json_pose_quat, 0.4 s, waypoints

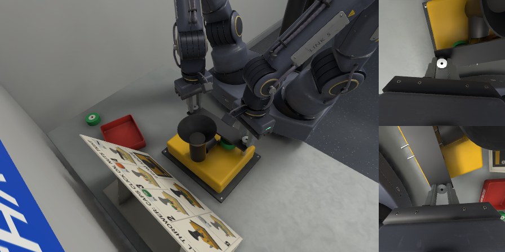R 337 -96 154, 0 0 -100, 96 -27 0, 23. L 336 111 155, 0 0 -100, -26 -96 0, 23. Base. Camera 710 280 676, -44 -48 -76, -70 71 -5
{"right": {"position": [0.337, -0.096, 0.154], "rotation": [0.001, -0.796, -0.605, -0.001], "gripper": 0.023}, "left": {"position": [0.336, 0.111, 0.155], "rotation": [0.001, 0.991, -0.133, 0.002], "gripper": 0.023}, "base": [0.000, 0.000, 0.000]}

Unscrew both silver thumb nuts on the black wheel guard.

{"right": {"position": [0.338, -0.096, 0.153], "rotation": [0.002, -0.446, -0.895, 0.000], "gripper": 0.000}, "left": {"position": [0.335, 0.111, 0.154], "rotation": [0.003, 0.948, 0.319, -0.002], "gripper": 0.000}}
